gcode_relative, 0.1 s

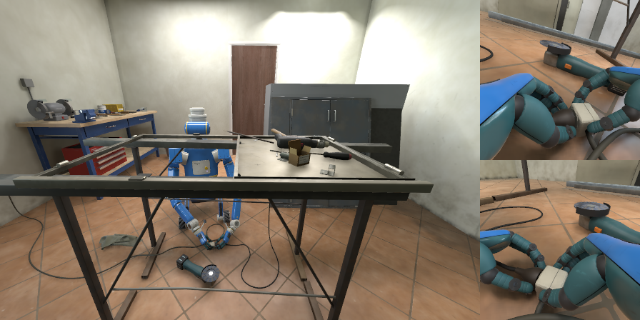R 548 35 36, 1 63 -77, 100 -1 1, 36, tips 19 18 125, 21 68 126, 4 68 125. L 546 78 27, -2 -83 -56, -100 2 1, 26, tips 16 -26 124, 22 -67 125, 5 -67 126. Base. Camera 1692 -4 1167, -92 22 -34, 23 97 1

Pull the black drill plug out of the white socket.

T1 G91 G1 X0.1 Y0.1 Z-0.4 A-1.3 B-0.1 C-0.2 S20.9
T2 G91 G1 X-0.4 Y0.2 Z1.8 A3.3 B0.1 C-0.1 S11.5
